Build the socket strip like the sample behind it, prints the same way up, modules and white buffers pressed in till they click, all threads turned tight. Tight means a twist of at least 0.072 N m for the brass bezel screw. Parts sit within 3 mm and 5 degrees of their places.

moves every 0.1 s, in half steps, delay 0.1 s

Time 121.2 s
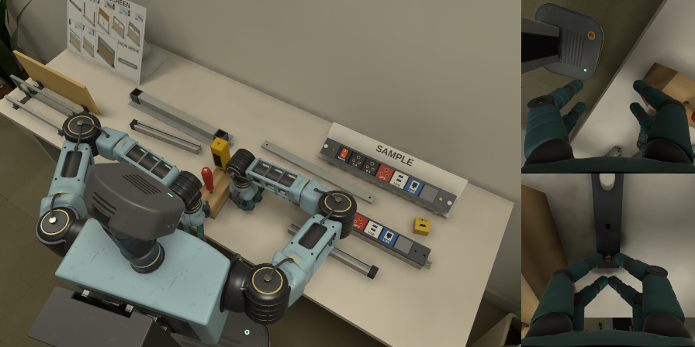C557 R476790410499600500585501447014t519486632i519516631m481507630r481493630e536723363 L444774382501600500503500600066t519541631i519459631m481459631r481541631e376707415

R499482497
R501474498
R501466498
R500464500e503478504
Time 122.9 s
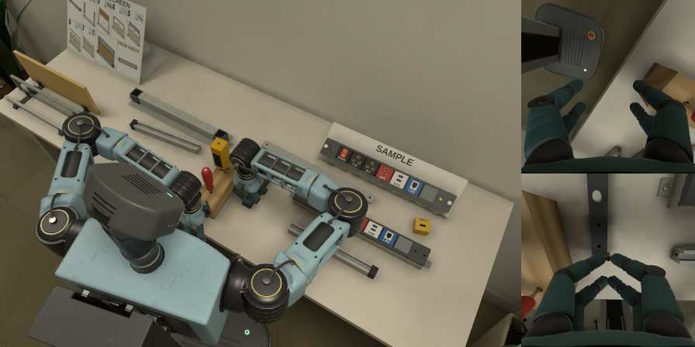C557 R482775408500600500587500451006t519489630i519512630m481507630r481493630e541715361 L443774382501600500503500600066t519541631i519459631m481459631r481541631e376707415

R636498449500468500500
R646498444498466499500
R651498442498464499500
R653500443498464499500
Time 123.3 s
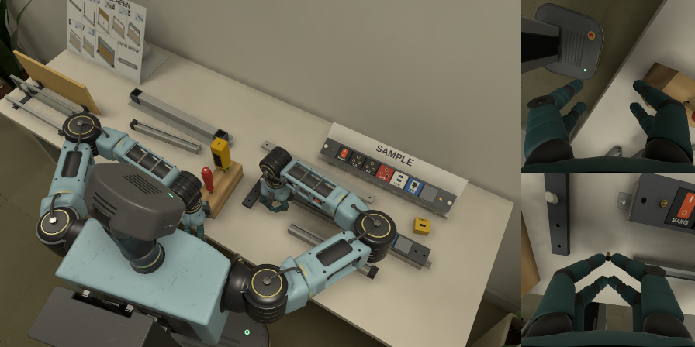C557 R501775401500600501593500464006t519489630i519512630m481507630r481493630e553714345 L444774382501600500503500600066t519541631i519459631m481459631r481541631e376707415

R656500442498464499500
R656500442498464499500
R654498441499464497500
R654498441499464497500
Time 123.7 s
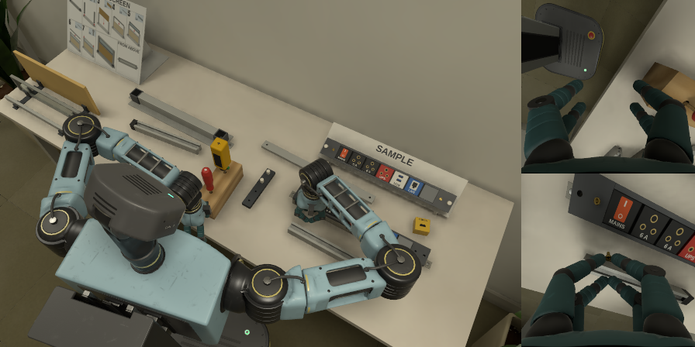C557 R529775390499600500599501487006t519489630i519512630m481507630r481493630e562712324 L444774382501600500503500600066t519541631i519459631m481459631r481541631e376707415

R654498441499462497500
R654498441499462497500
R653498443498462499500
R653498443499464497500
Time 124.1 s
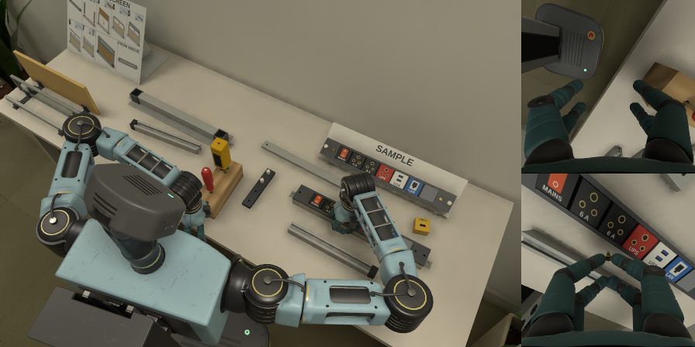C557 R554775381500600500600500507006t519489630i519512630m481507630r481493630e563710307 L444774382501600500503500600066t519541631i519459631m481459631r481541631e376707415

R653498443501464498500
R653498443501464498500
R650498444501464498500
R645498445499464497500
